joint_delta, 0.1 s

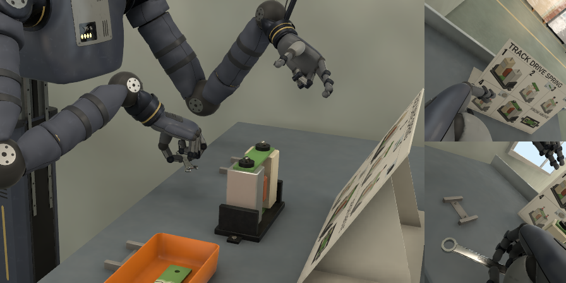R joints 28 32 -67 132 13 -72 45, 364 13 60, 7 16 -99, 79 59 15, 2, tips 18 34 106, 19 57 108, 7 44 64, -10 41 58, -22 41 52. L joints 27 13 -2 118 40 -86 88, 577 125 264, 27 -91 -33, -81 -40 44, 96, tips 15 12 123, 23 -106 124, 6 -106 125, -10 -40 66, -21 -39 60. Torso joints 722. Base. Camera 1103 -1195 585, -46 83 -32, 87 50 3

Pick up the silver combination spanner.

R541552502516574561423498t500503498i500496498m500500500r500500500l500500500 Lt500500500i500500500m500500500r500500500l500500499 B500500500
